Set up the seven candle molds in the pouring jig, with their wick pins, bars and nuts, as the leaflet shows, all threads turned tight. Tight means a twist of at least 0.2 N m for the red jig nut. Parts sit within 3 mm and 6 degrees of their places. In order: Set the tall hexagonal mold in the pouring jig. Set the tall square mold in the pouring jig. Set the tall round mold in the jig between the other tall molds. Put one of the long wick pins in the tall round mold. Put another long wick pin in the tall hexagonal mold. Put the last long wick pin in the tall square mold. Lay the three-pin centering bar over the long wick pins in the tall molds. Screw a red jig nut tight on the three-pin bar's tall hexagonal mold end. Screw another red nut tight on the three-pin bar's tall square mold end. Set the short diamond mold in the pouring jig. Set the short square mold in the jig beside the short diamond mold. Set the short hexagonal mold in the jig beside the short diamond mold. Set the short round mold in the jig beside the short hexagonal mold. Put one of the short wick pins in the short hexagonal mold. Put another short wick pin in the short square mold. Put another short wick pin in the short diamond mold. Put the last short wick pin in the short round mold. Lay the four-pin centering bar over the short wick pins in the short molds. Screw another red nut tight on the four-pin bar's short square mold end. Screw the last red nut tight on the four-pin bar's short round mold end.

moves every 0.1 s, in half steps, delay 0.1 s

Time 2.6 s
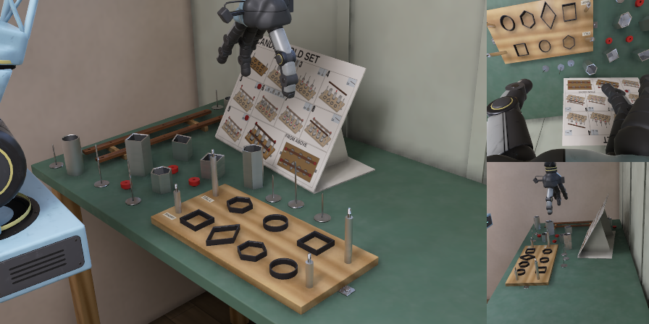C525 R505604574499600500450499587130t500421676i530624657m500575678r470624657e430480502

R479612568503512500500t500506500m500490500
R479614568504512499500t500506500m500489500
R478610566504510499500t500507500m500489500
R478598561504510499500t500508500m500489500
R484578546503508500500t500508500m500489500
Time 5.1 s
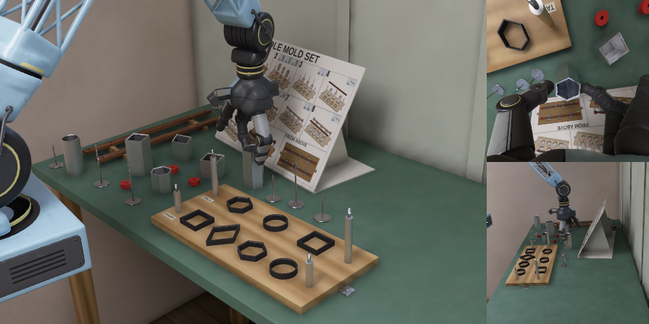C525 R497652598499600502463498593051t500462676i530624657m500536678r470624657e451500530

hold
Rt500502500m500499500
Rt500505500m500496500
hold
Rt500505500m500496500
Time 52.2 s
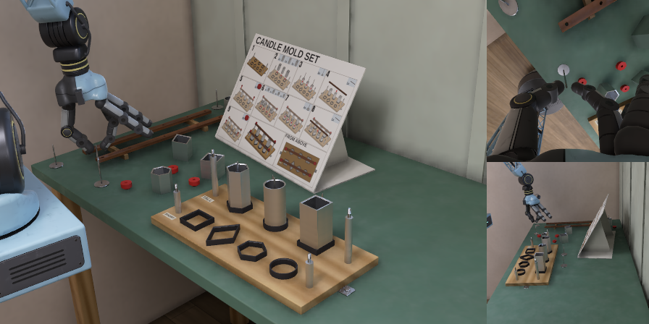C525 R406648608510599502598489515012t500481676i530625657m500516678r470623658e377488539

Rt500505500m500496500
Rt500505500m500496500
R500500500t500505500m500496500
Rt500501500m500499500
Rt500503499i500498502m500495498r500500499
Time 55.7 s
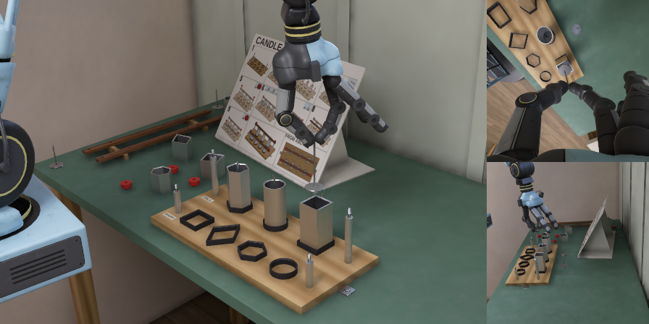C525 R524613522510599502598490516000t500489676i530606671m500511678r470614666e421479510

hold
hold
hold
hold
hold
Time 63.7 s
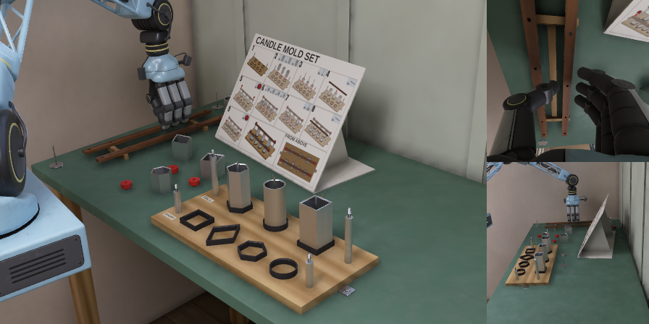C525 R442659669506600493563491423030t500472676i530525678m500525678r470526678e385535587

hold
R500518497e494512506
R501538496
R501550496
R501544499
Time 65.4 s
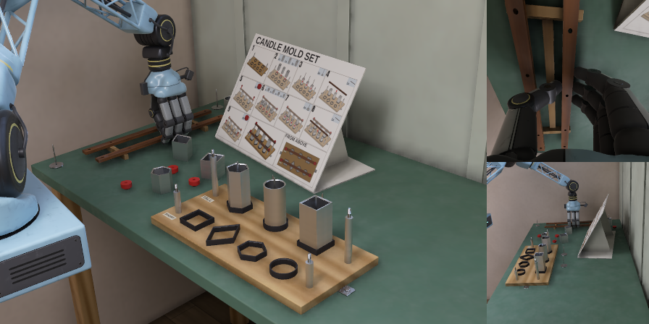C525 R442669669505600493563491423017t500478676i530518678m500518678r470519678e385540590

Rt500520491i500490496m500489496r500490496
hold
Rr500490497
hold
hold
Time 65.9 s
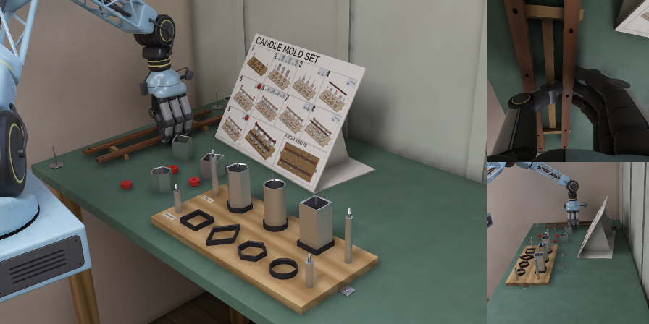C525 R442669669506600493563491423014t500480675i530518677m500518677r470518678e385540590

R501476496
R504448490500496500500
R514416472500490500500
R523400452500484500500
R530388442500478500500
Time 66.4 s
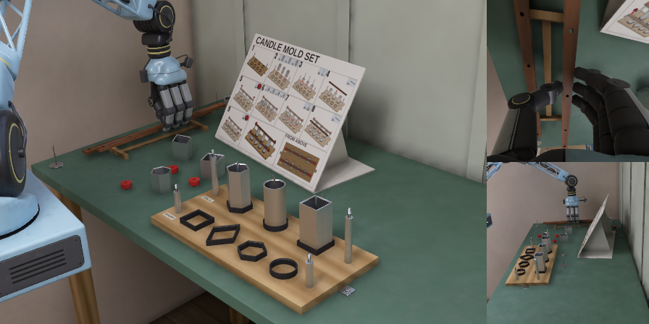C525 R444657665506600494567491426014t500480675i530518677m500518677r470518678e385533586

R530388437500476500500
R533392434497474500500
R536402425497472500500
R546434407497466500500e518428430
R554466392497462500500e525434431
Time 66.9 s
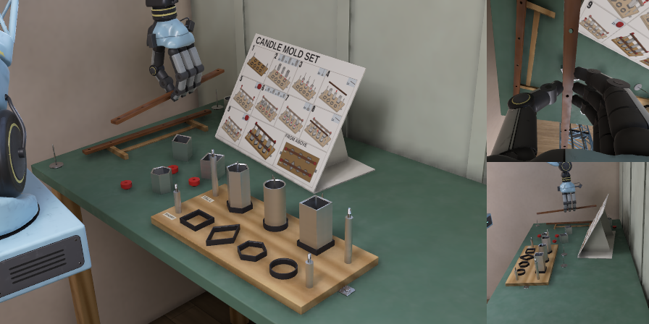C525 R453630647507600496582492444014t500480675i530518677m500518677r470518678e388509568

R558492385497458500500e533442434
R559500383500456500500e538446433
R559504381500456500500e540452433
R558504382499456499500
R558504382499456499500
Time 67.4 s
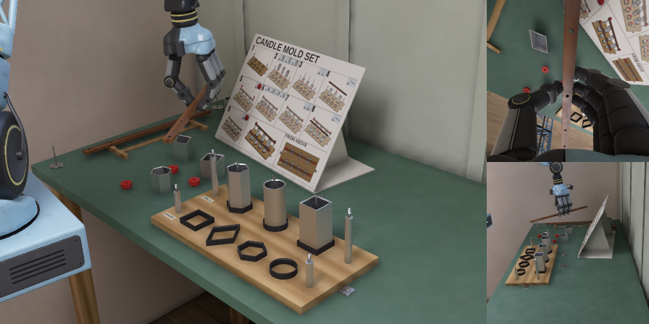C525 R468628617508600499597492479014t500480675i530518677m500518677r470518678e397493550

R558504382497458500500
R559504383497458500500
R559506383500456500500
R558506382500456500500
R558504382499458499500t500518493r500489496
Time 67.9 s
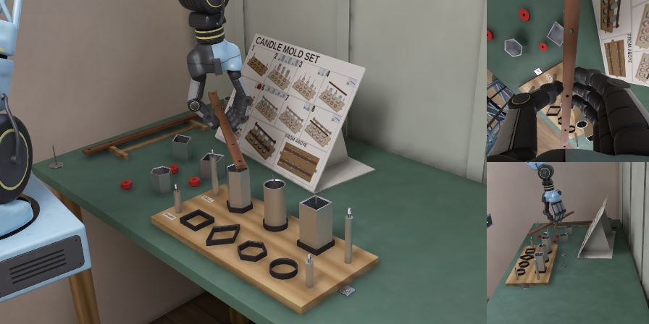C525 R483630586508600502598491520014t500480675i530518677m500518677r470518678e409484532

R557506389499458499500
R555510393499460499500
R554516397500462500500
R548522403499464501500
R542526417497470500500
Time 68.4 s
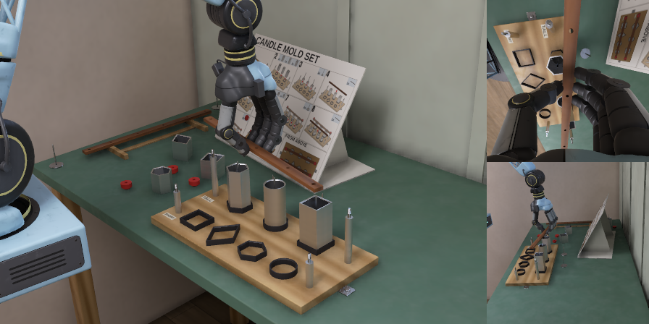C525 R498633558507600505584491554014t500480675i530518677m500518677r470518678e420481517

R532526435499476499500
R519520459499484499500
R509508480
hold
hold
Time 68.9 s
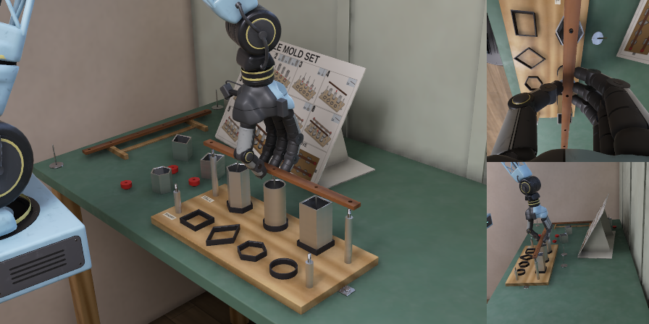C525 R503638546506600505575492566014t500480675i530518677m500518677r470518678e428482513

hold
R500508503
R500516503500502500500
R500522503
R501520501e510508516
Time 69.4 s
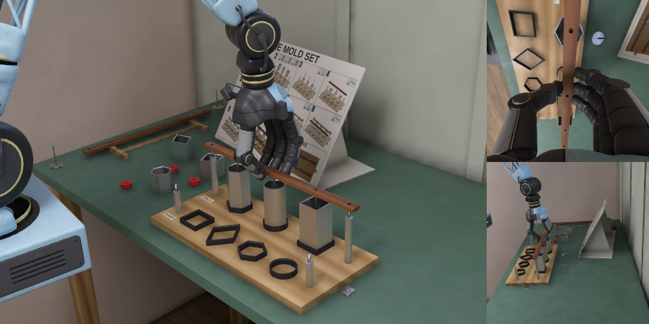C525 R503640546506600505575492565014t500480675i530518677m500518677r470518678e429482514

R500512500e504506513
hold
hold
hold
R500500500t500514495i500492498m500492498r500492497
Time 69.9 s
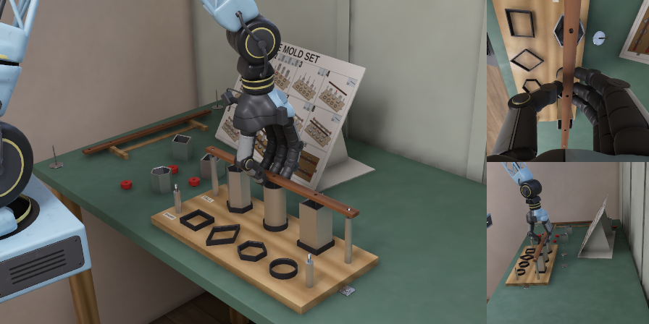C525 R503642546506600505575492565014t500480675i530518677m500518677r470518678e430483516

Rt500505498i500497499m500497499r500497499
Rt500499500i500501500m500501500r500501500
hold
Ri500501500m500501500r500501500
Rt500499500i500501500m500501500r500501500
Rt500497500i500503500m500503500r500503500
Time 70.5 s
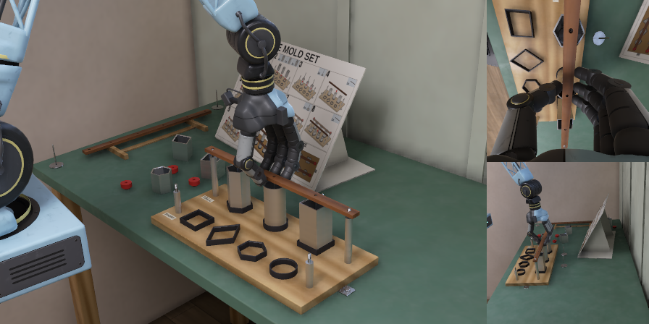C525 R503642546506600505575492565018t500478675i530519678m500520678r470520678e430483516

hold
Ri500503500r500503500
Rm500502500
Rt500499500i500502500r500502500
Rt500499500
Rm500501500
R500492500
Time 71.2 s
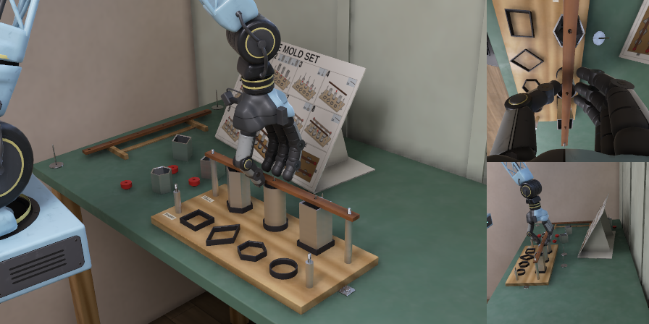C525 R503642546507600505575492565025t500475675i530524678m500523678r470524678e430483516

R500484500t500499500
R500486500
hold
hold
Ri500501500m500501500r500501500
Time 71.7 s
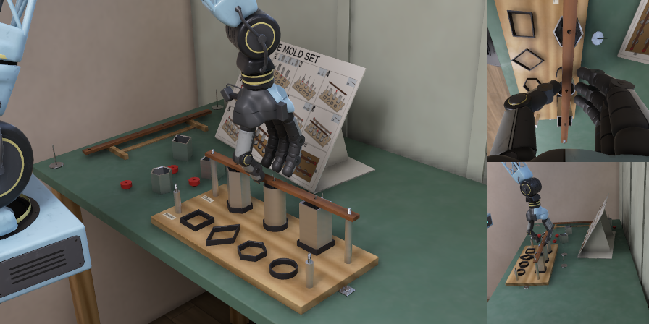C525 R503640547507600505575492565027t500474676i530524678m500524678r470524678e429483515

Rt500490504i500514503m500510503r500514503
Rt500469507i500547505m500531506r500547504
Rt500447504i500575493m500549504r500575493
Rt500446498i500580478m500549498r500580478
Rt500460493i500555475m500538494r500555475
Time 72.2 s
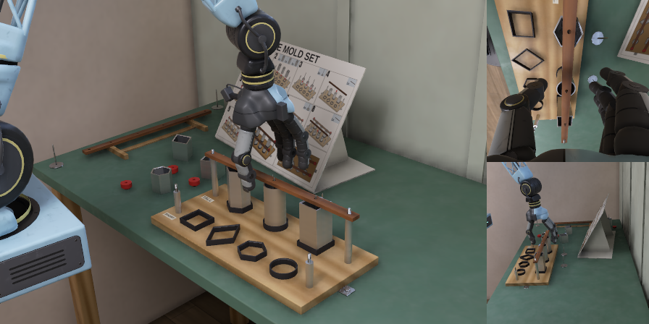C525 R503640546507600505575492565101t500438683i530583680m500562684r470583680e429483515

Rt500479494
Rt500490496m500509497r500510491
Rt500495498i500505496
R496498501500498500500t500499499i500505495m500499500
R483486511500492500500t500504500m500495500
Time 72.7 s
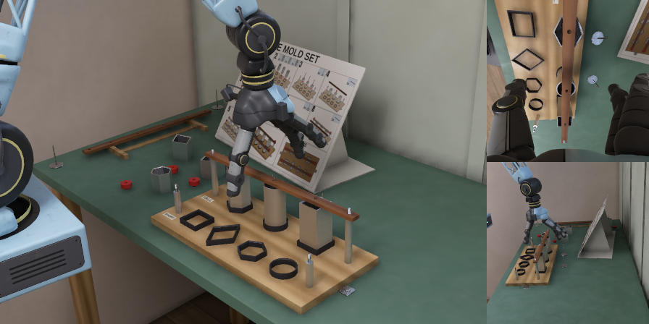C525 R503640546507600505575492565152t500408676i530621660m500590678r470624657e429483515

R463472525499482501500t500507500m500492500r500501500
R436464543499468501500t500510499m500490499
R413466560499456501500t500510499m500490499
R400476569499448501500t500509499i500501500m500490499
R394488572497446503500t500507500m500490500
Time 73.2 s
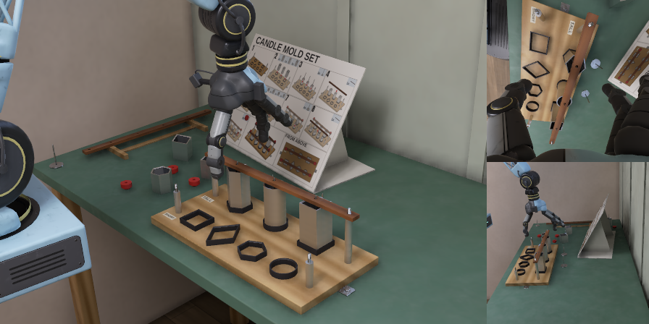C525 R488632557505600506555493583132t500421676i530624657m500576678r470625656e420479511

R393502571496446501500t500506500m500490500
R394514572496446501500t500506500m500489500
R397532569497448503500t500507499m500489500
R400548567497450503500t500508499m500489500
R404556565499452501500t500508500m500489500
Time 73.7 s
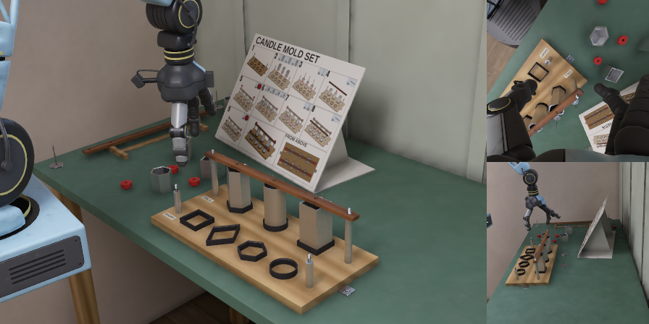C525 R461636575501600503510497599106t500430676i530625657m500560678r470625657e413478514

R403558564499452501500t500508500m500489500e498524566
R404560565499452501500t500509500m500488500
R406562564499452501500t500509500m500488500
R409562561499454501500t500510500m500488500
R414558558500458500500t500509500m500489500
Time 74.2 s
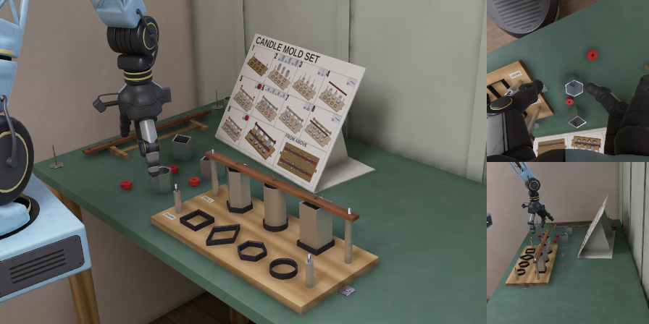C525 R436652592500600501466499594077t500442676i530625657m500542678r470625657e412485531

R432546547500466500500t500509500m500489500
R450532532500476500500t500510500m500490500
R476516515500488500500t500511500m500495500
R490506504501496501500t500512500m500496500
Rt500512500
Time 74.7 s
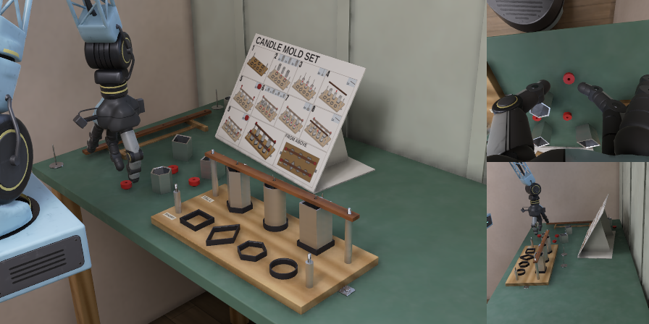C525 R422661601500600499445501584050t500456676i530625657m500529678r470625657e409492545

Rt500512500
Rt500502499m500495499r500499500
Rt500507498i500497503m500486496r500497503
R500510500t500502500i500499500m500501500r500500499
R499528501t500502500m500501500r500501499
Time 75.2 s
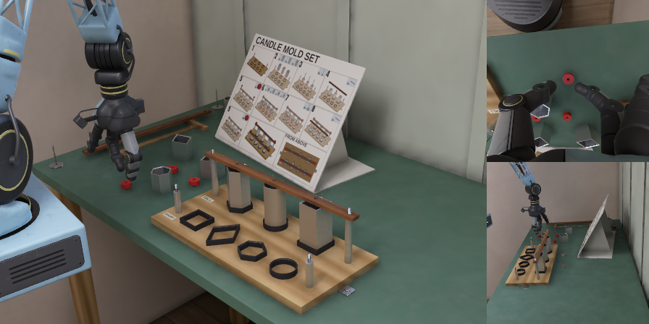C525 R422661601500600500445500584029t500467675i530624658m500520676r470624658e410492545

R499544501t500502501i500502498m500508502r500501499
R499548501
R500534500r500505496
R500516500
Rr500501498
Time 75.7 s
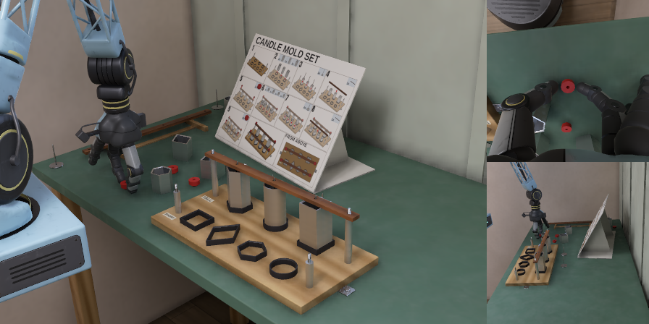C525 R422670602500600499445500584033t500470675i530625656m500527678r470624658e412497552

hold
hold
R500502500m500501501r500501500
R500498500r500500501
Rt500501501r500500501
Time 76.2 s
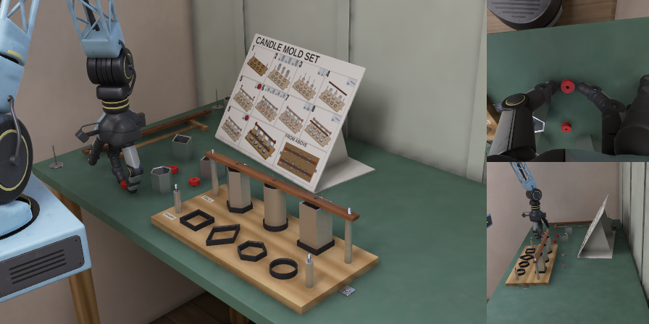C525 R422670602500600499445501584034t500470676i530625656m500527678r470626656e411497552

hold
hold
Rr500501499
Rt500503500m500497500
Rt500506499m500494499
Rt500507499
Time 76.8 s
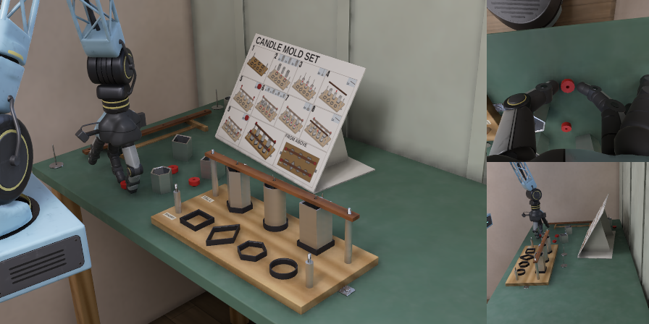C525 R422670602500600500445500584032t500472676i530625656m500526678r470623658e412497551

Rt500506500m500494500
Rt500505500
Rt500502499i500499501m500497499r500501499
Rt500505497i500494505m500491496r500498501
Rt500508496i500493506m500486494r500494505
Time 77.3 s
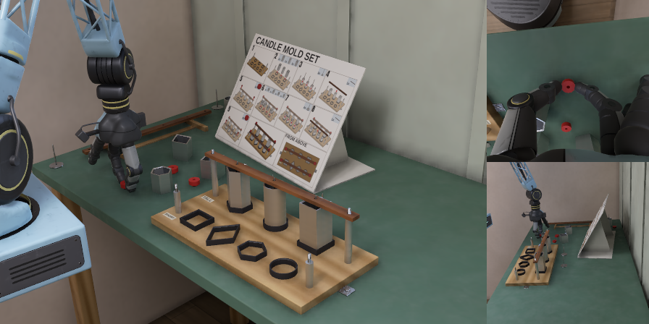C525 R422670602500600500445500584022t500477676i530624657m500522678r470623659e412497551

Ri500492506r500492507
Rt500509497i500492506m500487495r500493505
Ri500492506r500495504
Ri500492505r500495503
Ri500492505r500494504
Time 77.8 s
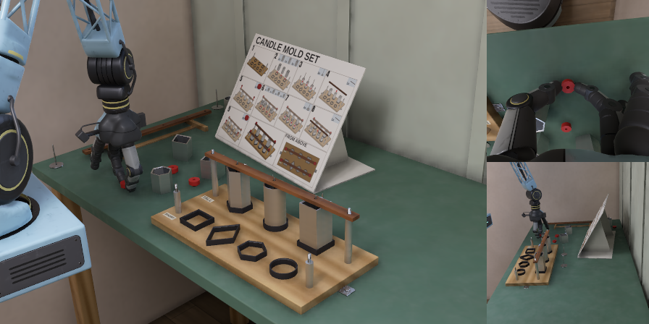C525 R422670602500600500445500584020t500477675i530612667m500521677r470611668e412497551

R501496499t500510497i500492505m500484494
R504476499500498500500t500514495i500492505m500478491r500495503
R511454494500494500500t500515495i500492505m500477491r500497501
R528430486500484500500i500492504r500498501
R553416477500474500500r500497501e514456422
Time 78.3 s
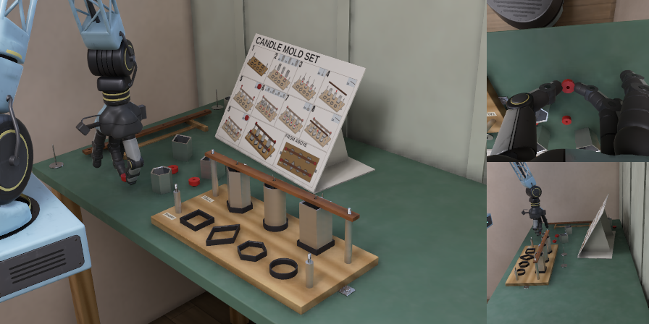C525 R423664601500600500442500582019t500478675i530600674m500521677r470603673e412494547

R575418468500464500500r500495502
R587428463500456500500
R595440460499452499500i500498501r500495502
R598444460499452499500
R597446459500452500500
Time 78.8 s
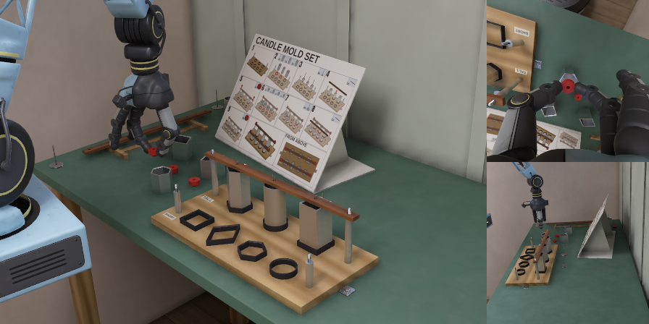C525 R444644592500600500416500555019t500478675i530595676m500521677r470597675e419484527

R598446457500450500500
R600452456499450499500
R597462459499450499500
R580478467499460499500
R560488475499472499500
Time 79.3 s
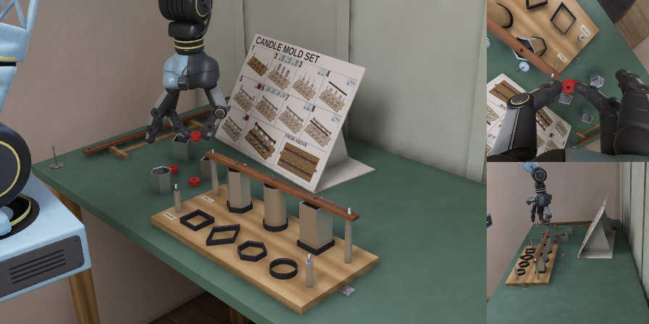C525 R470632581500600500401500513019t500478675i530594677m500521677r470596676e426481512

R530496488499484499500
hold
hold
R500500500
R501502499
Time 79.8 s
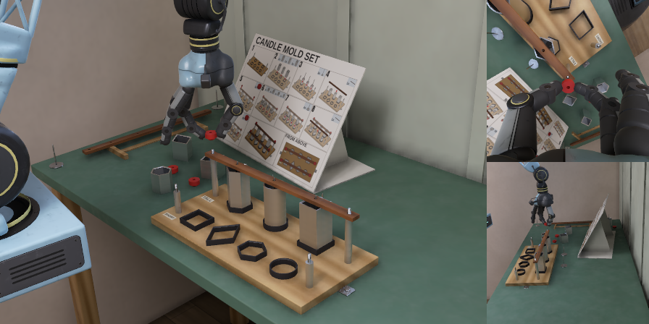C525 R475631579500600500400500503019t500478675i530594677m500521677r470596676e429481510

R501514499
R500526500
R501534501
R500532500
R500520500
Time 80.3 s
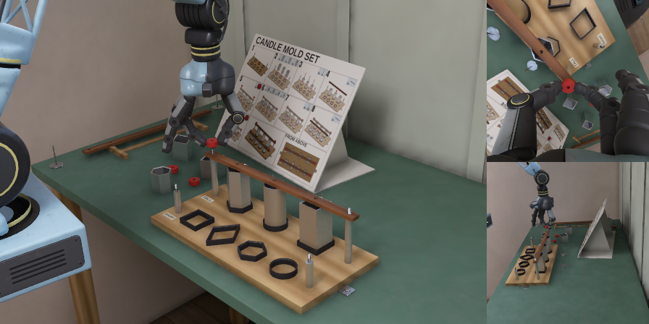C525 R476637579500600500400500503019t500478675i530594677m500521677r470596676e432483512

hold
hold
hold
R500504500
R500508500
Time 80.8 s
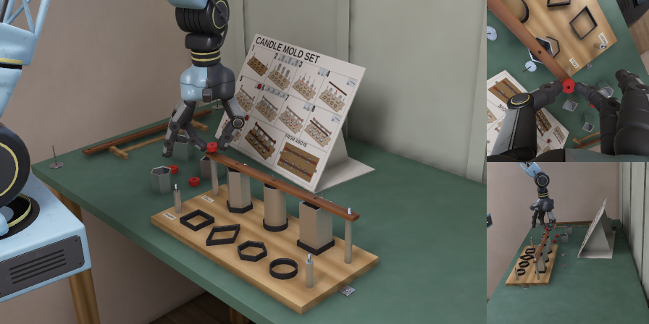C525 R476639579500600500400500503019t500478675i530594677m500521677r470596676e433483513

R500508500
hold
hold
R500504497500538500500
R500504497500578500500t500512496m500479492r500499501e479500521
R499504499500596500500m500480492
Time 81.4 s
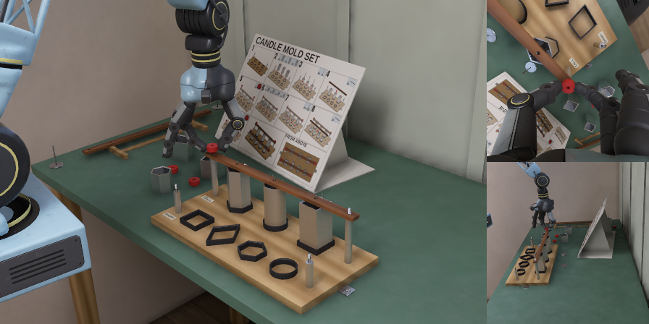C525 R475639579500600500401500513019t500478675i530594677m500521677r470596676e433484514

R499504499500598500500
R499504499500600500500m500481493r500499500
R499504499499598501500
R499504499499598501500
R500504500500598500500
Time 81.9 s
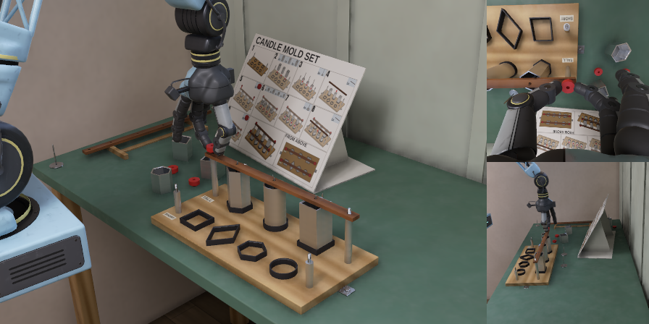C525 R475639579500600500447500585019t500478675i530594677m500520677r470594676e427483519

R500504500500598500500
R499504501501598501500e474504525
R499504501501598501500
R499504501500598500500
R499504501499598501500
